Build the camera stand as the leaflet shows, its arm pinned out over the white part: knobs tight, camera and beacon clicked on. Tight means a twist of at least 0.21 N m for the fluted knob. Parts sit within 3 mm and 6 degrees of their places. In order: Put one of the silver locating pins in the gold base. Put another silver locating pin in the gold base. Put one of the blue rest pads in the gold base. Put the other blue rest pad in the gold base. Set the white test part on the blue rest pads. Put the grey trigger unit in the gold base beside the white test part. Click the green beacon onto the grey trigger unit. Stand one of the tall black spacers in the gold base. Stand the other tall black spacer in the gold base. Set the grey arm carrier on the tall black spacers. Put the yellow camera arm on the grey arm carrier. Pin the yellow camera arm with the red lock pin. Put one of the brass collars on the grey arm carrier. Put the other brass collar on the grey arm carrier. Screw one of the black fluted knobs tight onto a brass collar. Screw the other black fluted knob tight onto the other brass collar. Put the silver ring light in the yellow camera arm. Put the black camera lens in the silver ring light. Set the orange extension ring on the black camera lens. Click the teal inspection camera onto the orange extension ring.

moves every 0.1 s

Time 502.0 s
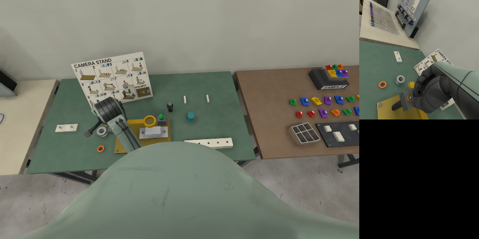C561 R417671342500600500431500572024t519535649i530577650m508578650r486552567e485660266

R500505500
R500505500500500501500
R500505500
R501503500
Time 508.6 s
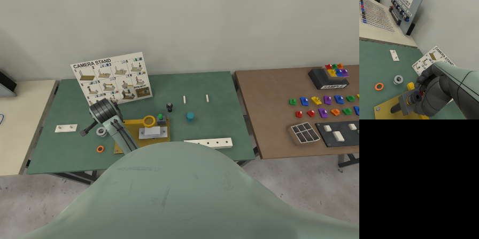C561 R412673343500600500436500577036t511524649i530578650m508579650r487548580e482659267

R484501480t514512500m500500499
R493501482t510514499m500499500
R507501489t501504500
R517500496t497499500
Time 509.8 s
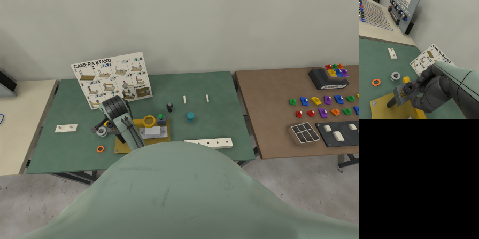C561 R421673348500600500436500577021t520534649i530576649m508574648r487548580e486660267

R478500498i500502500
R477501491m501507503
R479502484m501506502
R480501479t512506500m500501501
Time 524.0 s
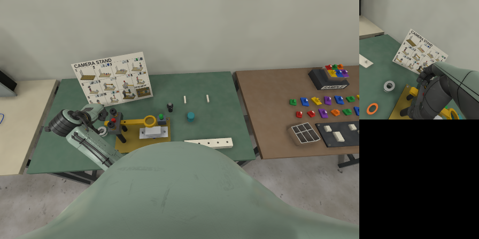C561 R402675344501600499498501600075t519509648i530604650m508604650r487548579e470656268

R469540519500503500500
R474542522501503501500
R477543521501504501500i500501500
R478542519501505501500
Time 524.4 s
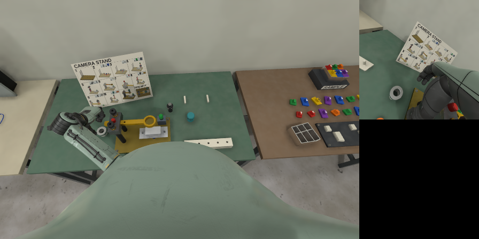C561 R390694353502600499504501600082t519505649i531606650m508606650r487548579e462652273

R478540515501505501500
R480539511501505501500
R485535507501504501500
R492528504
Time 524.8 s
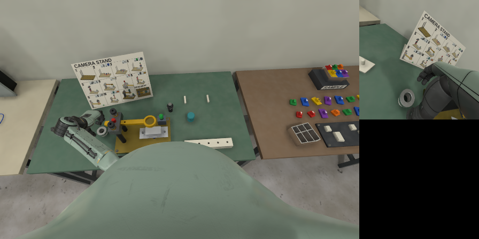C561 R382710357502600499510501599082t519505649i531607650m508606650r487548579e454646278

R497519501501501501500
R499509500
hold
R500500500500500501500
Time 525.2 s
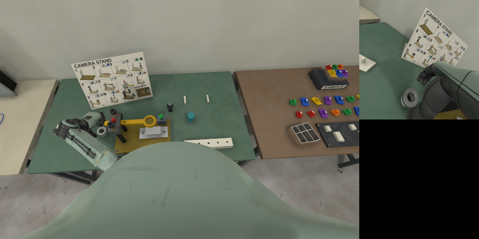C561 R381713357501600500511500599082t519505649i531607650m508606650r487548579e452645279

hold
hold
hold
hold
R501507501t500503500i500496500m500497500
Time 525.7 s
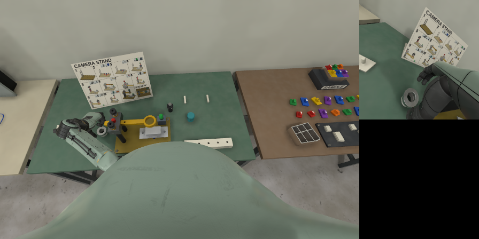C561 R381714357500600500511500599082t519505649i531607650m508606650r487548579e453645279

R501514501t500505500i500494500m500495500
R501519501t500505500m500495500
R500521501t500505500i500494500m500495500
R500518500t500504500i500495500m500495500
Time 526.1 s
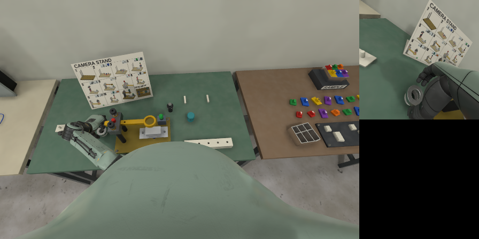C561 R382722358501600499511501599069t520512649i531599650m508600650r487548579e451644280

R500512500t500504500i500495500m500495500
R500506500t500504500i500495500m500495500
Rt500504500i500495500m500495500
Rt500504500i500495500m500495500
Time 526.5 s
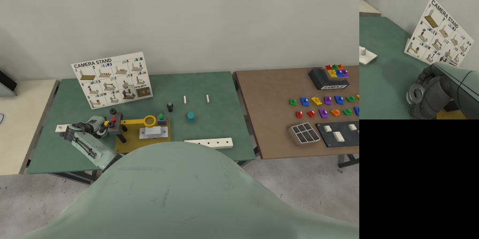C561 R382725358500600500511500599057t520516649i531593650m508593650r487548579e451643280

Rt500504500i500495500m500495500
Rt500504500i500495500m500495500
Rt500499500i500501500m500495500
Rt500504500i500499500m500499500
Rt500512499i499496500m500497499r500500498
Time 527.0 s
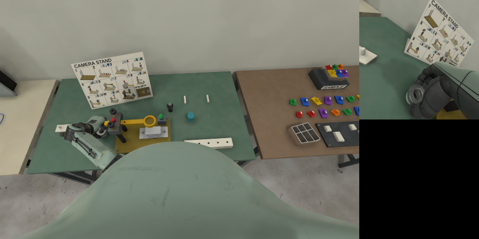C561 R382725358500600500511500599054t520517649i531590650m508589650r487548579e451644280

Rt501519498i499492499m500494498r500500496
Rt501518497i499491498m500492497
Rt501519497i499489498m500489497r500500497
Rr500500497
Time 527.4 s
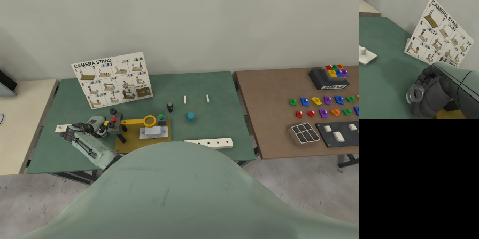C561 R382725358500600500511500599050t520520649i531589650m508589650r487548575e451644280

Rr500500497
Rm499490498r500501497
R500498500r500501497
R501490502
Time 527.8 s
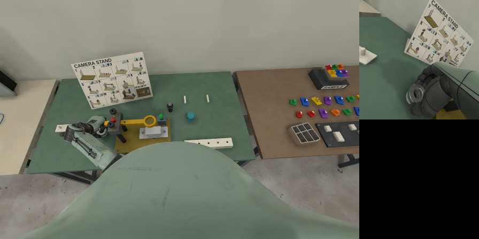C561 R382724358500600499511500599050t520520649i531589650m508588650r487549571e451644280

R504481505r500501497
R511473514501501500500
R518468523500502500500
R522466528500502500500r500502499
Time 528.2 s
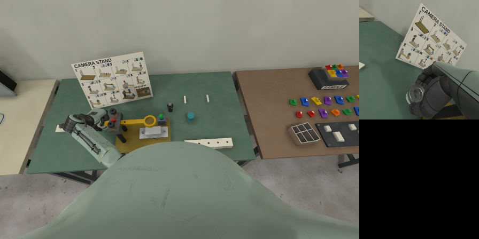C561 R387711365500600500513500599050t520519649i531589650m508588650r487550568e455645281

R524465529500502500500
R525465528500503500500
R526465527
R528465524500502499500
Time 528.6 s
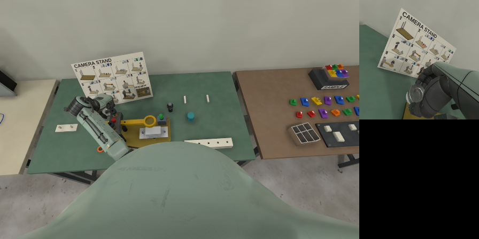C561 R399696377500600500516500599050t520519649i531589650m508588650r487552567e459646286

R531465521
R534465517500501500500
R536466511500501500500
R539469502
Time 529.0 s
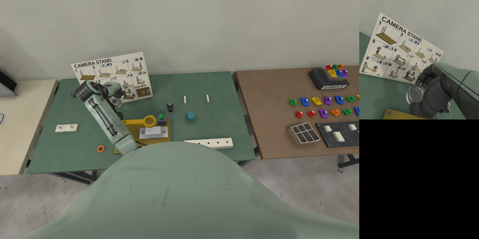C561 R414681384499600500518500598050t520520649i531589650m508588650r487552567e465647288

R542474494
R544480486500499499500
R544485480
R543491475499498500500
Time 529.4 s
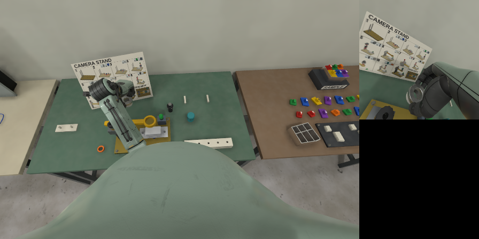C561 R433672377499600501516499599050t520520649i531589650m508588650r487552567e475653283

R542495472499498500500
R541499469500498499500
R540502467499498499500
R538505468499498499500
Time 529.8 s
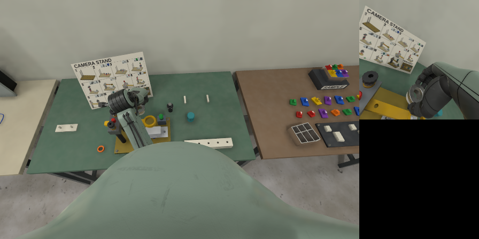C561 R451672363499600501513499599050t520520649i531589650m508588650r487552567e486659270

R534507470
R525508478499499499500
R516508486
R507506494
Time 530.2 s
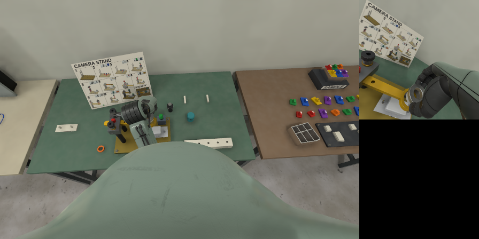C561 R461675355500600500511500599050t520519649i531589650m507588650r487552567e494662258

hold
hold
hold
hold
hold
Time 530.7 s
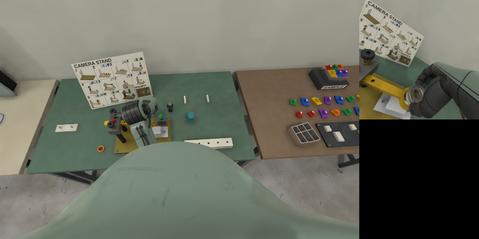C561 R461675355500600500511500599050t520520649i531589650m507588650r487552567e494662258

hold
R500501500
R500503500t500519496m501491497
R500505501
R500505501500500501500
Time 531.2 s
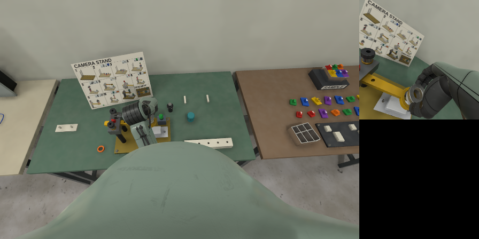C561 R461677355500600500512500599050t519519648i531589650m508588650r487552567e495662257

R500505501
R500505501
R499506500
R499505500
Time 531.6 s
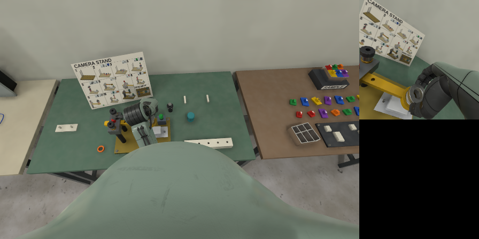C561 R461679355499600500512500599050t519519648i531589650m509588650r487552567e495662256

R500505500
R500505500
R500506499
R500506499
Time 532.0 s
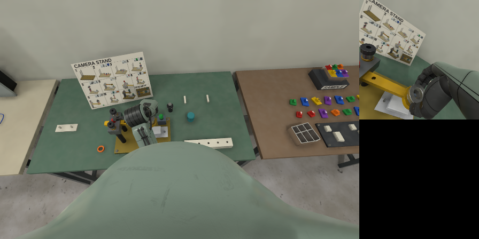C561 R461682355499600500512500599050t519519648i531589650m509588650r487552567e495662255

R500505500
R500504500
R500505500
R500505500
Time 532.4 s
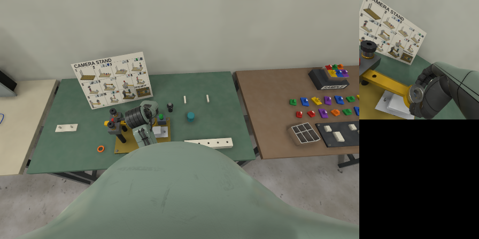C561 R461684355499600500512500599050t519519648i531589650m508588650r487552567e496662254

R500504500
Rt502520497
R500500500
hold
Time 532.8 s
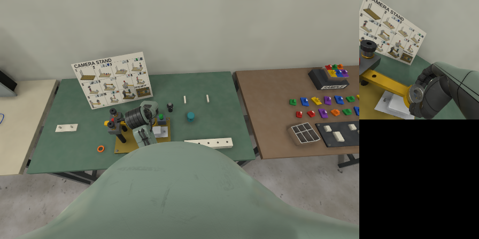C561 R461684355499600501512499599050t519519648i531588650m508588649r487552567e496662254

hold
hold
hold
hold
